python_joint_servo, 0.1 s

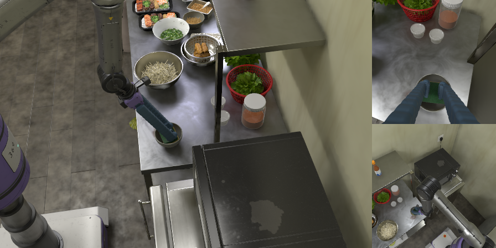R joints -13 58 129 1 -33 -1, 681 143 73, 41 9 -91, 22 -98 1, 26. Torso joints 381. Camera 653 -907 1402, 6 63 -78, 99 -14 -4
arm.servo_j([-0.220, 1.020, 2.259, 0.009, -0.569, -0.010])
arm.gripper.move(0.026)
torso.move(0.381)

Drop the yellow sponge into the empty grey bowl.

arm.servo_j([-0.220, 1.007, 2.265, 0.010, -0.558, -0.011])
